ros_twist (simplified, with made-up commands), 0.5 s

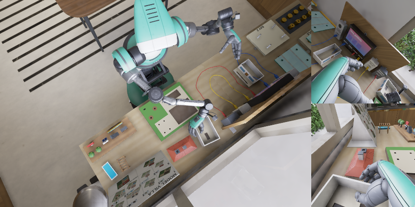R 716 -50 49, 63 -11 -77, -18 -98 0, 31, tips 15 24 124, 21 70 125, 4 70 125, -12 70 122, -28 72 109. L 446 313 336, 55 -72 -43, -67 -68 29, 96, tips 15 12 123, 21 -106 124, 4 -106 125, -13 -107 122, -28 -104 102. Base. Camera 640 -355 1261, -21 15 -97, 57 82 1

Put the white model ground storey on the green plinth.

right_twist: {linear: {x: 0.001, y: 0.001, z: -0.002}, angular: {x: 0.00, y: 0.00, z: 0.00}}
right_gripper: {position: 0.021}
right_thumb: {thumb_x: 0.000, thumb_y: 0.010, thumb_z: -0.001}
right_index: {index_x: 0.000, index_y: -0.011, index_z: 0.000}
right_middle: {middle_x: 0.000, middle_y: -0.010, middle_z: 0.000}
right_ring: {ring_x: 0.000, ring_y: -0.009, ring_z: 0.000}
right_little: {little_x: 0.000, little_y: -0.011, little_z: 0.000}
left_twist: {linear: {x: 0.000, y: 0.000, z: 0.000}, angular: {x: 0.00, y: 0.00, z: 0.00}}
left_gripper: {position: 0.096}
left_thumb: {thumb_x: 0.000, thumb_y: 0.000, thumb_z: 0.000}
left_index: {index_x: 0.000, index_y: 0.000, index_z: 0.000}
left_middle: {middle_x: 0.000, middle_y: 0.000, middle_z: 0.000}
left_ring: {ring_x: 0.000, ring_y: 0.000, ring_z: 0.000}
left_little: {little_x: 0.000, little_y: 0.000, little_z: 0.000}
cmd_vel: {linear: {x: 0.000, y: 0.000}, angular: {z: 0.000}}
